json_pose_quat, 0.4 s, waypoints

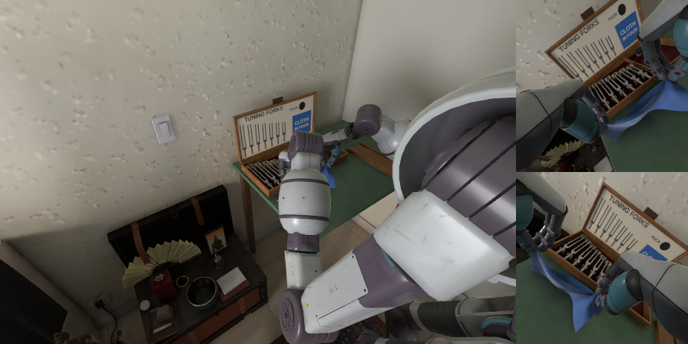R 573 -144 137, 0 2 -100, 99 10 0, 0, tips 22 50 152, 30 67 154, 6 65 154. L 580 46 136, -1 -1 -100, -99 17 1, 0, tips 22 -50 152, 30 -67 154, 6 -65 153. Base. Camera 23 537 748, 67 -41 -61, -56 -83 -5
{"right": {"position": [0.573, -0.144, 0.137], "rotation": [0.007, -0.670, -0.743, -0.006], "gripper": 0.000, "thumb": [0.022, 0.050, 0.152], "index": [0.030, 0.067, 0.154], "middle": [0.006, 0.065, 0.154]}, "left": {"position": [0.580, 0.046, 0.136], "rotation": [0.007, 0.645, -0.764, 0.003], "gripper": 0.000, "thumb": [0.022, -0.050, 0.152], "index": [0.030, -0.067, 0.154], "middle": [0.006, -0.065, 0.153]}, "base": [0.000, 0.000, 0.000]}

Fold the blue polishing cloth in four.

{"right": {"position": [0.585, -0.145, 0.145], "rotation": [0.008, -0.670, -0.743, -0.005], "thumb": [0.022, 0.055, 0.150], "index": [0.030, 0.062, 0.152]}, "left": {"position": [0.593, 0.046, 0.143], "rotation": [0.008, 0.645, -0.764, 0.002], "thumb": [0.023, -0.054, 0.151], "index": [0.029, -0.062, 0.152], "middle": [0.006, -0.064, 0.153]}, "base": [0.000, 0.000, -0.001]}
